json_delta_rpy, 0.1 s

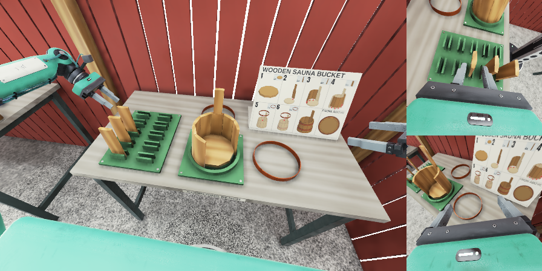R 495 -387 1065, 64 55 -54, 64 -77 -1, 110. L 613 463 992, -5 -69 -72, -100 1 6, 38. Base. Camera 130 12 1388, 66 10 -74, 15 -99 0

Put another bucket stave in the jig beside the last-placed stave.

{"left": {"position": {"x": -0.1, "y": -4.0, "z": -4.5}}}
